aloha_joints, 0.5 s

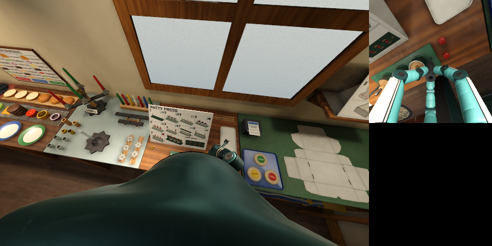R joints 44 -8 120 39 -97 115, 315 -130 133, 0 1 -100, -86 -51 -1, 16, tips 0 -14 152, 14 8 152, -16 9 151. Torso joints 828. Base. Camera 97 11 887, 50 9 -86, 17 -99 0
[0.769, -0.147, 2.093, 0.681, -1.696, 2.011, 0.11, 0.000, -0.014, 0.152, 0.014, 0.008, 0.152, -0.016, 0.009, 0.151, 0.828, 0.000, 0.000, 0.000]

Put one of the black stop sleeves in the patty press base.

[0.769, -0.170, 1.877, 0.677, -1.507, 1.860, 0.01, 0.000, -0.005, 0.147, 0.002, 0.001, 0.145, -0.004, 0.002, 0.145, 0.828, 0.000, 0.000, 0.000]
